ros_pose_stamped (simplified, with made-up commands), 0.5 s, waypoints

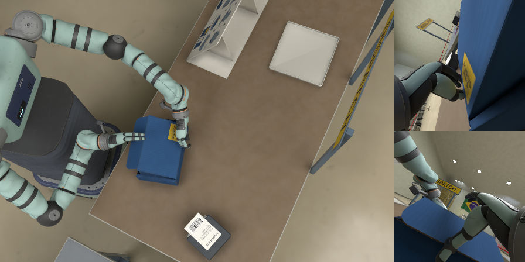R 488 -16 915, 82 29 -49, 53 -7 85, 81, tips 13 -31 89, 18 110 90, 3 110 91. L 656 18 852, 31 -20 -93, -13 96 -25, 17, tips 13 -24 105, 18 -54 105, 3 -54 105. Base. Camera 879 -392 2422, -12 28 -95, 98 21 -6
right_pose: {position: {x: 0.4882, y: -0.0165, z: 0.9148}, orientation: {x: 0.582, y: 0.637, z: 0.444, w: 0.240}}
right_gripper: {position: 0.0806}
right_thumb: {thumb_x: 0.0132, thumb_y: -0.0310, thumb_z: 0.0887}
right_index: {index_x: 0.0177, index_y: 0.1097, index_z: 0.0899}
right_middle: {middle_x: 0.0031, middle_y: 0.1104, middle_z: 0.0910}
left_pose: {position: {x: 0.6564, y: 0.0184, z: 0.8518}, orientation: {x: -0.086, y: 0.978, z: -0.114, w: 0.151}}
left_gripper: {position: 0.0168}
left_thumb: {thumb_x: 0.0127, thumb_y: -0.0242, thumb_z: 0.1050}
left_index: {index_x: 0.0177, index_y: -0.0537, index_z: 0.1052}
left_middle: {middle_x: 0.0033, middle_y: -0.0536, middle_z: 0.1054}
base: {forward: 0.0000, left: 0.0000, turn_left: 0.000}

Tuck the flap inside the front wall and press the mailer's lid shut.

right_pose: {position: {x: 0.5175, y: -0.0144, z: 0.9256}, orientation: {x: 0.586, y: 0.648, z: 0.430, w: 0.227}}
right_gripper: {position: 0.0805}
right_thumb: {thumb_x: 0.0136, thumb_y: -0.0309, thumb_z: 0.0888}
right_middle: {middle_x: 0.0032, middle_y: 0.1104, middle_z: 0.0910}
left_pose: {position: {x: 0.6563, y: 0.0181, z: 0.8516}, orientation: {x: -0.087, y: 0.978, z: -0.114, w: 0.151}}
left_gripper: {position: 0.0158}
left_thumb: {thumb_x: 0.0137, thumb_y: -0.0252, thumb_z: 0.1040}
left_index: {index_x: 0.0177, index_y: -0.0538, index_z: 0.1051}
left_middle: {middle_x: 0.0033, middle_y: -0.0535, middle_z: 0.1054}
